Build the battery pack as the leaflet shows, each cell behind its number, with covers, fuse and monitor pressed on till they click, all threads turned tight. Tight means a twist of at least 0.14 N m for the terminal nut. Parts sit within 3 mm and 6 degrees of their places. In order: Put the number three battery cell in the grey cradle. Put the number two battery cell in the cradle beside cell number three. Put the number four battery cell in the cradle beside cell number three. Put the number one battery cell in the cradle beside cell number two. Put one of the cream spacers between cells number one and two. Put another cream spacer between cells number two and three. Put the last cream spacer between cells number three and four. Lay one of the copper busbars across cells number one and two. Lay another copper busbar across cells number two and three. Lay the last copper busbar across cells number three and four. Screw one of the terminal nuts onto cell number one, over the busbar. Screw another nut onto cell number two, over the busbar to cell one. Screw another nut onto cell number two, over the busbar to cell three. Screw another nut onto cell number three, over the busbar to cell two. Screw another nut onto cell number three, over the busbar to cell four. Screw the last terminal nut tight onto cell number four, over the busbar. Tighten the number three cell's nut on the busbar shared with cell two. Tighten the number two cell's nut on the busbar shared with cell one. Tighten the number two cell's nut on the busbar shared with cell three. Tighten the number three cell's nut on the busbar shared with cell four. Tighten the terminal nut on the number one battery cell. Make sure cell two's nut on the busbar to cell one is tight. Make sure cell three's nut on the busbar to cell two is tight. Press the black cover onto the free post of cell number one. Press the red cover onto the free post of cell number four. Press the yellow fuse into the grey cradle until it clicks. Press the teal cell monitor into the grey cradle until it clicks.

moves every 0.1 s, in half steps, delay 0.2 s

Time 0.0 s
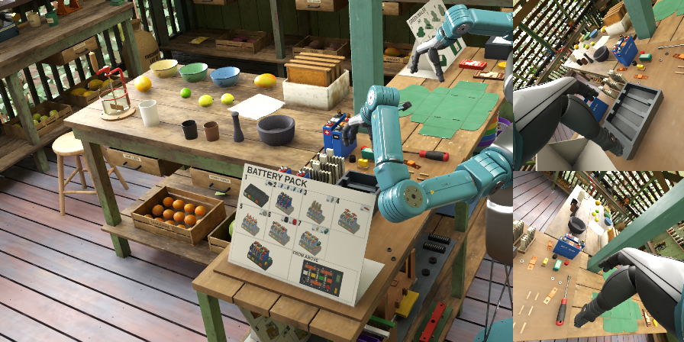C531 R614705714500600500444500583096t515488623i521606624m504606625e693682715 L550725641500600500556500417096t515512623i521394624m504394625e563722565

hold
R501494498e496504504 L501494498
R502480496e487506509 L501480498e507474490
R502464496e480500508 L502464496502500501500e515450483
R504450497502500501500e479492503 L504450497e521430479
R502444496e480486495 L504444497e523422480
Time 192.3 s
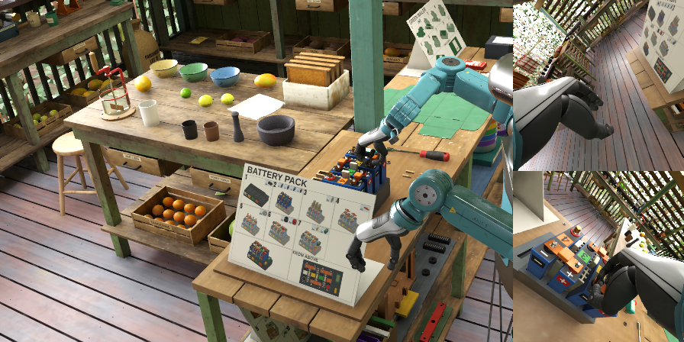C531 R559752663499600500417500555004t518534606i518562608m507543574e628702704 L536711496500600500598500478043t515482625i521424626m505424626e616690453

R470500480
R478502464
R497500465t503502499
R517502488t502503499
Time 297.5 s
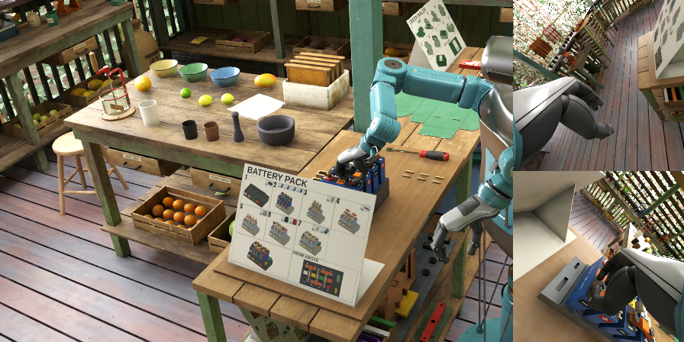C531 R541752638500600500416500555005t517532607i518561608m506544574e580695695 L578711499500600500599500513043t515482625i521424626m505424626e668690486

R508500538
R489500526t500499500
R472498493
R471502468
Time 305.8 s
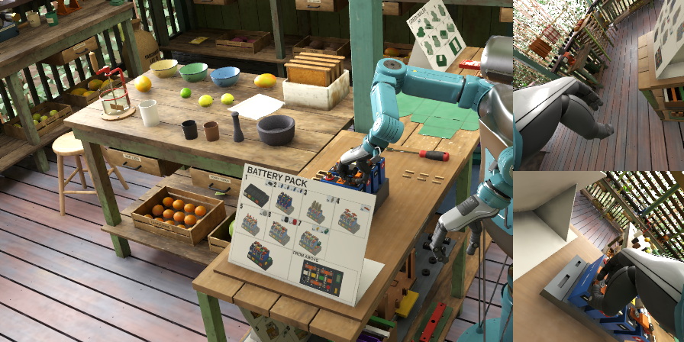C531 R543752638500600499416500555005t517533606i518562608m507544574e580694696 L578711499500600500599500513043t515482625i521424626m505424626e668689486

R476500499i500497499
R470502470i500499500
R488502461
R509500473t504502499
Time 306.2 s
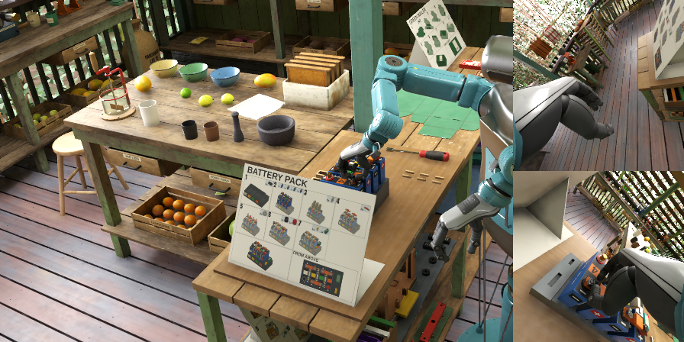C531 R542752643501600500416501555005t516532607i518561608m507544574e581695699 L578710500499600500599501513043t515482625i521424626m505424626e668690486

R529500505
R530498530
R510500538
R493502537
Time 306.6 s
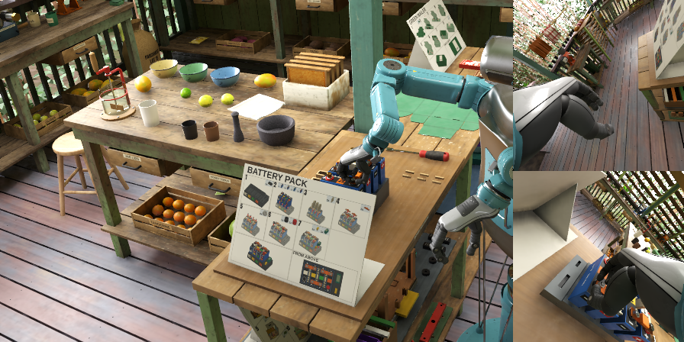C531 R543752638500600500416500555004t518533606i518561608m507544574e580695696 L578711499500600500599500513043t515482625i521424626m505424626e668690486

R483502516i499500500e499500497
R475498479e493494470
R480494468t500502500
R494490481t500502499
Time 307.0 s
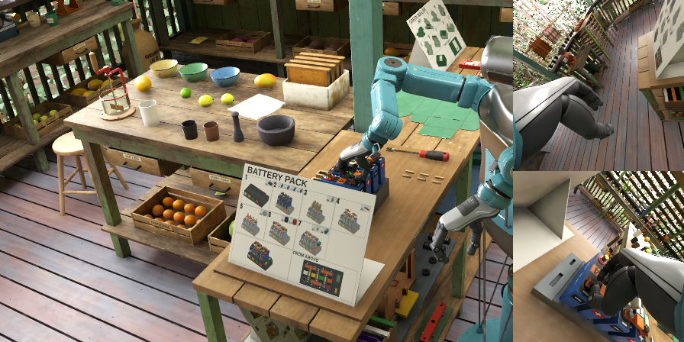C531 R543752643501600500416501555005t518532607i518560608m507544574e581695699 L578710500499600500599501513043t515482625i521424626m505424626e668690486

R513484506
R520484519
R513490513
hold
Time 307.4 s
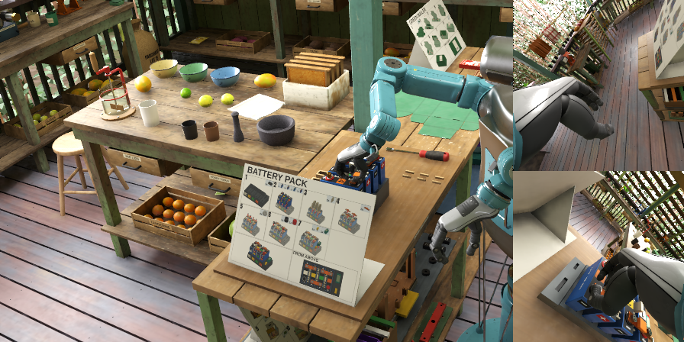C531 R541750639500600500416500555004t517534606i518561608m507544574e581693696 L578711499500600500599500513043t515482625i521424626m505424626e668690486

R500500500
hold
hold
R496504498500492500500t500498500i499502500
R494508499502484501500
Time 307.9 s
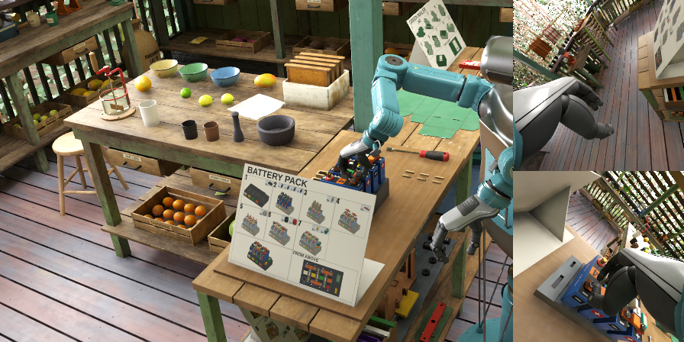C531 R543749641500600500416500555004t517534606i518561608m507544574e581693698 L578711499500600500599500513043t515482625i521424626m505424626e668690486

R496514500i500502500
R498518499500494500500
R501514498
hold
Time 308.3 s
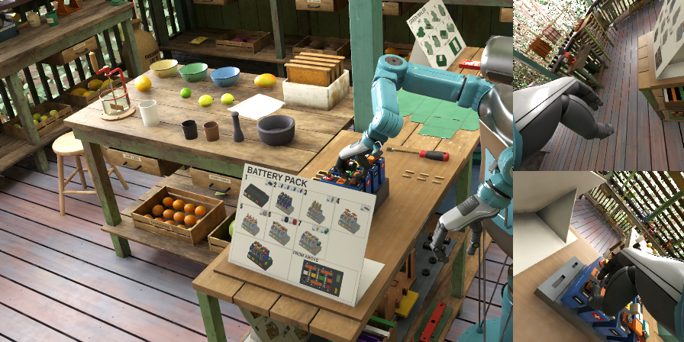C531 R542750641500600501413500549006t517532606i518562608m507544574e582694699 L578711499500600500599500513043t515482625i521424626m505424626e668690486

hold
hold
Rt500505500i500495500
hold
Ri500495500
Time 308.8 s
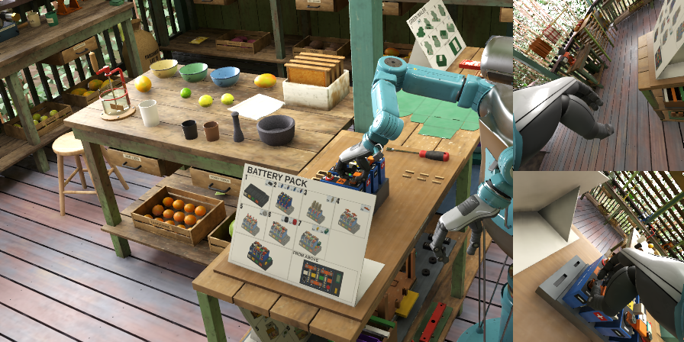C531 R542752641500600500412500548007t517532606i518563608m507544574e581695699 L578711499500600500599500513043t515482625i521424626m505424626e668690486

Rt501497500i501495500
Rt501501498i501496498
R500502500t501510494i502490493m500500497
Rt502517490i503484488
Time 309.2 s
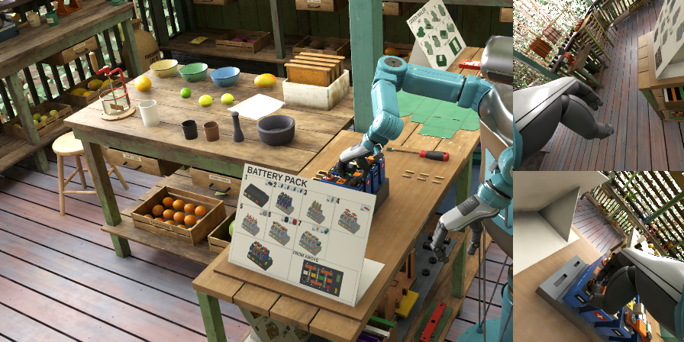C531 R542752641500600500412500548002t517534607i518559609m507544574e581695699 L578711499500600500599500513043t515482625i521424626m505424626e668690486

Rt502519489i504483487m500500497
R500500500500510500500t502520489i504481487m500500497
R500502500500530500500m500500497
R500502500500544500500m500500497e491492460
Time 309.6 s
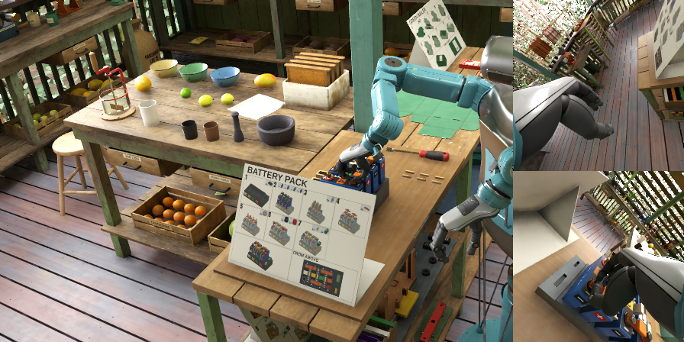C531 R542752641500600500412500548002t518535606i519558608m507544571e581695699 L578711499500600500599500513043t515482625i521424626m505424626e668690486

R500502500500548500500m500500497e496474454 Le500500500
R500502500500548500500e500464446
R500502500500550500500t503519488m500500497e503462448
R500502500500540500500
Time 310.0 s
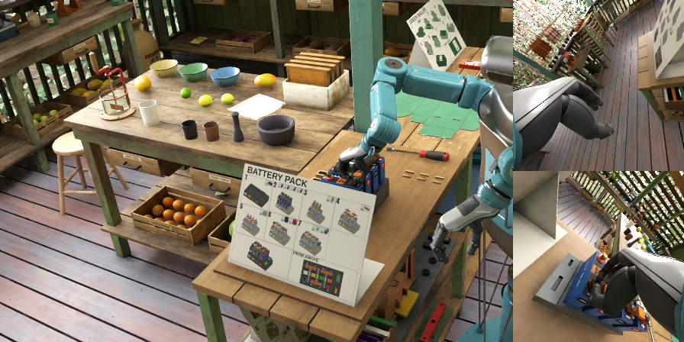C531 R542752641500600500428500569001t517535606i519558608m507544567e580693693 L578711499500600500599500513043t515482625i521424626m505424626e668690486

R500502500502524501500e501490476
R500502500502510501500m500501498
hold
hold
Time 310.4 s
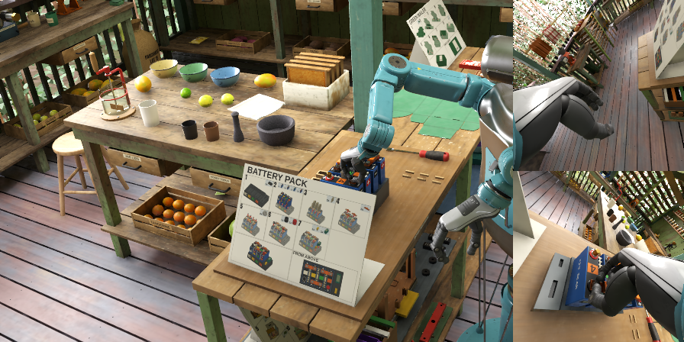C531 R542752641500600500449500586001t517535606i519558608m507544564e581688685 L578711499500600500599500513043t515482625i521424626m505424626e668689486

hold
Rt502510495i502489494
R498502499t499500500i500499500
Rt500499500i500501500
R498500499t500498500i499502500
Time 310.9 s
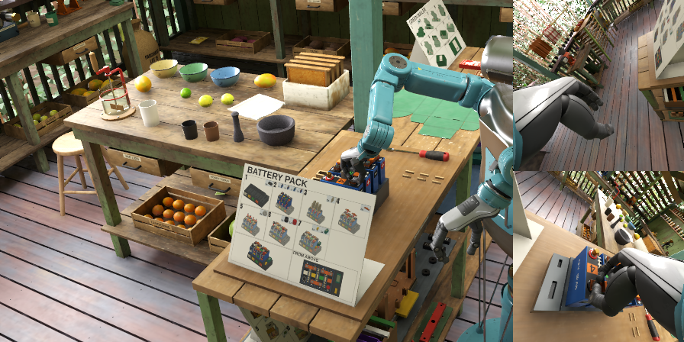C531 R542752641500600501451499587002t517535606i519558608m507545563e581687684 L578711499500600500599500513043t515482625i521424626m505424626e668690486

R500496500t500497500i499503500
R500490500t500497500i499503500
R500484500i499503499m500499505e505486498
R500484500m500499506e507482499
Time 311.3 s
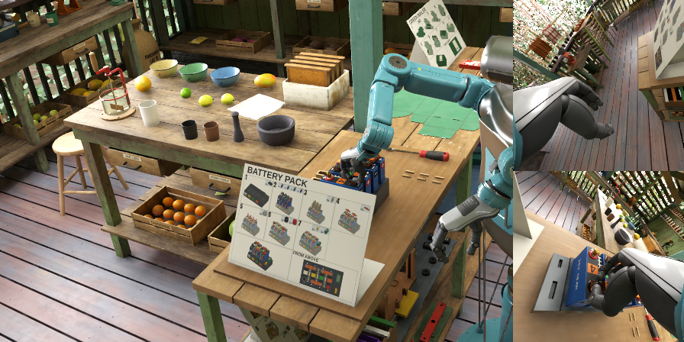C531 R542752641500600501450499587005t517533606i518560608m507545563e581687684 L578711499500600500599500513043t515482625i521424626m505424626e668690486

R500488500m500500506e505486498
Rt501500500m500500506
Rm500500505
Rm500499503
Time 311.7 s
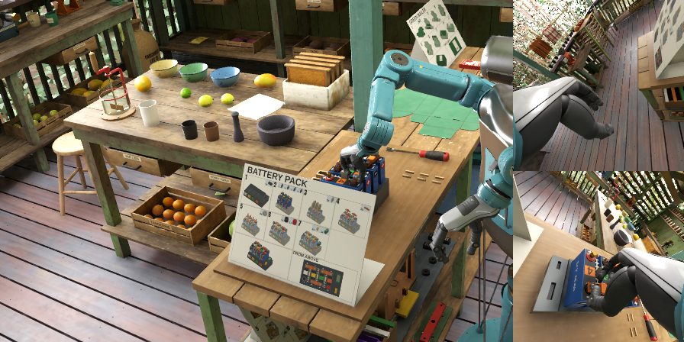C531 R542749641500600501450499587007t517531606i518563608m507544569e582684684 L578711499500600500599500513043t515482625i521424626m505424626e668689486

Rm500500502
R500500500500492500500
R498500499498476499500
R498500499498456499500
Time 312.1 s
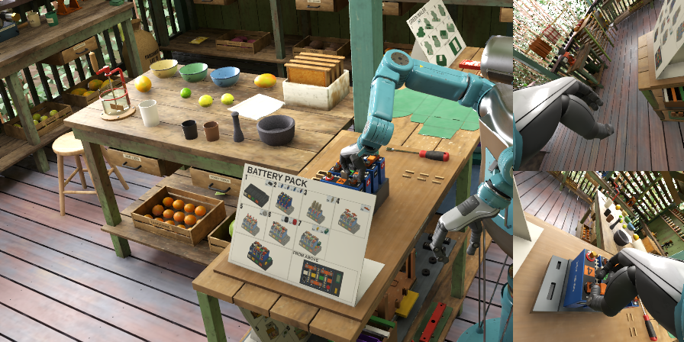C531 R542749641500600501450499587007t518531606i518563608m507543573e582684684 L578711499500600500599500513043t515482625i521424626m505424626e668690486

R497500501499438502500
R500500500499426502500e516492562
R498500499500420500500
R498500499500426500500
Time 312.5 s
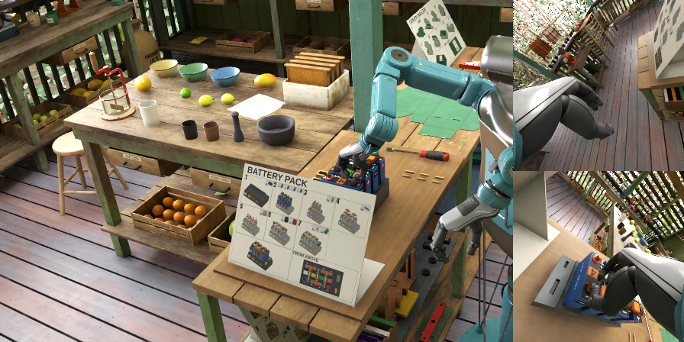C531 R542749641500600500428500569007t518531606i518563608m507544574e583684690 L578711499500600500599500513043t515482625i521424626m505424626e668690486

R498502499498440499500
R500508500498460499500
R500518500500480500500
R500520500
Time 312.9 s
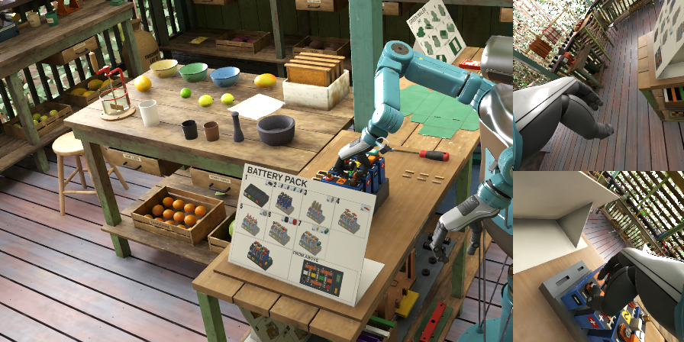C531 R542749640500600500403500525007t518531606i518563608m507544574e586685703 L578711499500600500599500513043t515482625i521424626m505424626e668690486

R500512500
hold
hold
Rt500502500i500497500
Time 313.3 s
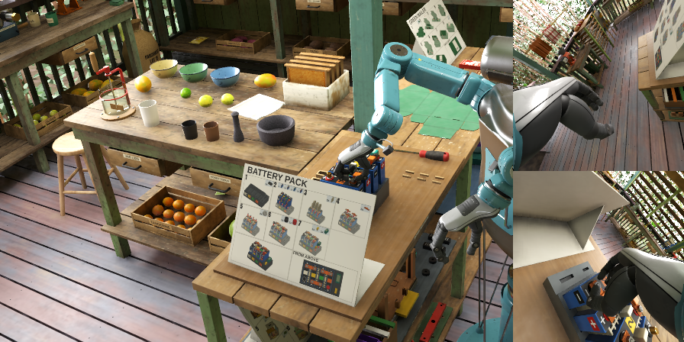C531 R542752640500600500401500516007t518531606i518563608m507544574e586687705 L578711499500600500599500513043t515482625i521424626m505424626e668690486

Rt500505500i501495500
hold
Rt500499500i501495500
Rt500498500i500495500
Rt500502498i500497498
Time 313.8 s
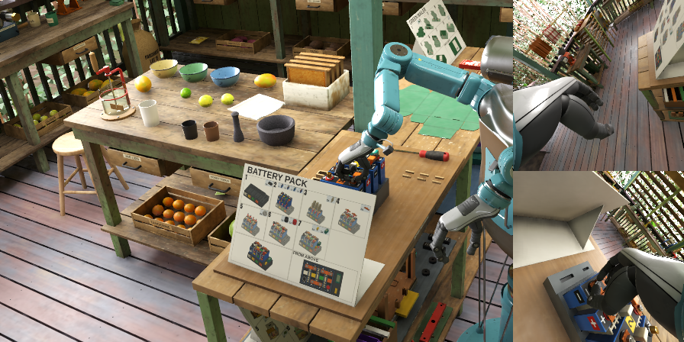C531 R542752640500600500401500516003t518533606i519559608m507544574e586687705 L578711499500600500599500513043t515482625i521424626m505424626e668690486

Rt501511494i501492494m500500497
Rt502516491i503488491
R500500500500504500500t501511495i502490494m500500497e501492494
R499500502500520500500t501509495i502491494m500500497
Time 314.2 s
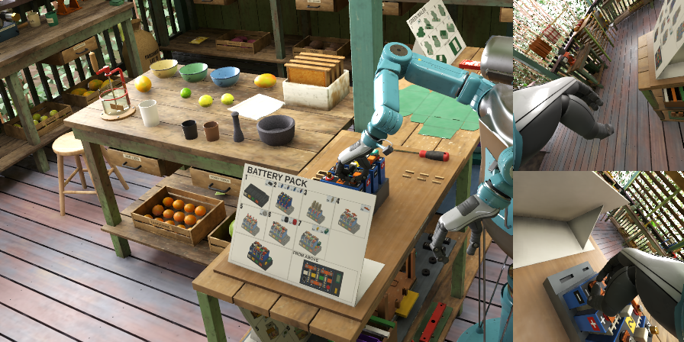C531 R542752640500600500401500516003t518533606i518558608m507544573e586687705 L578711499500600500599500513043t515482625i521424626m505424626e668690486

R499502502500538500500t501511494i502489493m500500497
R499502502500546500500t502513493i503487492m500500497
R499502502500548500500t502514492i503486491m500500497
R499502502500550500500t503515491i503485490m500500497
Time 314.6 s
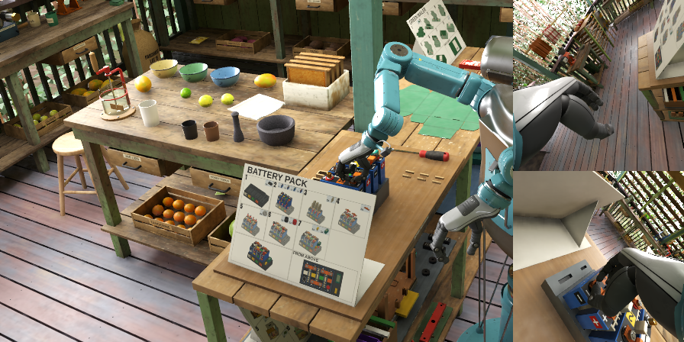C531 R542752640500600500404500529003t517533606i518558608m507544569e585685702 L578711499500600500599500513043t515482625i521424626m505424626e668690486

R499502502500550500500t503517490i503484489m500500497e491494455
R500502500500550500500t504519488i503482487m500500497
R500502500500546500500m500501498
R502502501500532500500m500501498
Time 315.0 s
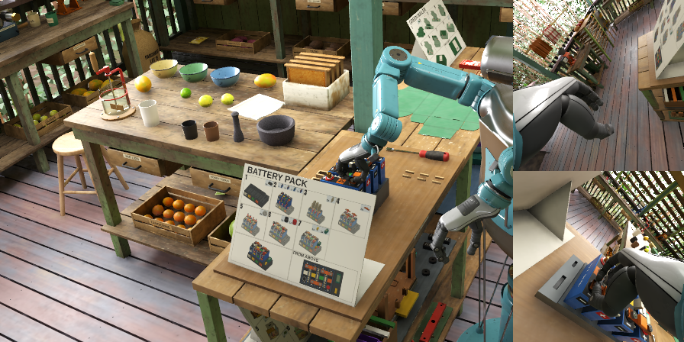C531 R542752640500600500420500560002t516534606i520558608m507544565e583685693 L578711499500600500599500513043t515482625i521424626m505424626e668690486

R501502503500518500500
hold
hold
hold
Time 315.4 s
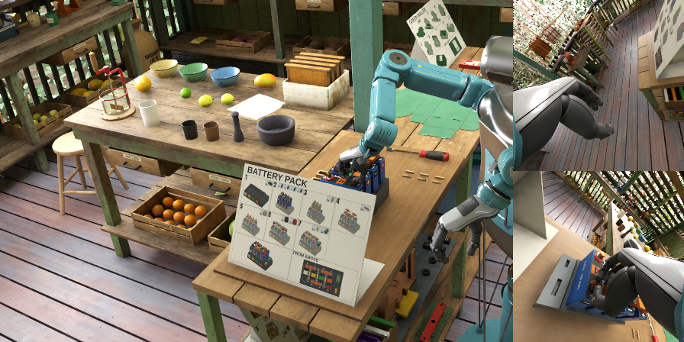C531 R541752640500600500437500577002t513534606i520558608m507545563e582686687 L578711499500600500599500513043t515482625i521424626m505424626e668690486

R501500503500500500500t504510495i501490495
Rt500499500i500499500
Ri500501500
R502500501t500498500i500502500
R502496501t500497500i500503500
R500490500i500503500
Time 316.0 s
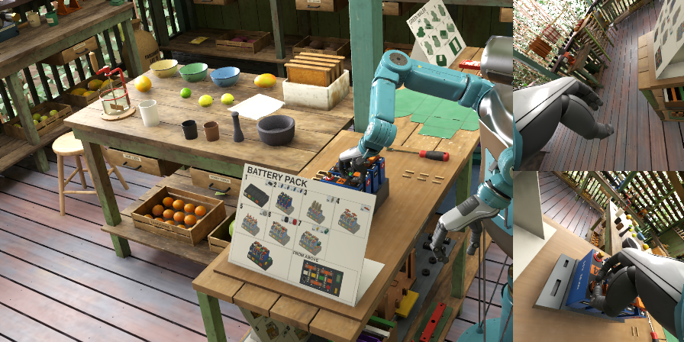C531 R541752640500600500438500578003t514533607i520558608m507545563e582686687 L578711499500600500599500513043t515482625i521424626m505424626e668690486

R498484499t502499500i499503500m500499505
R498484499t503500500m500498507
R500488500i498501500m499499508
Rt502501500m499500506
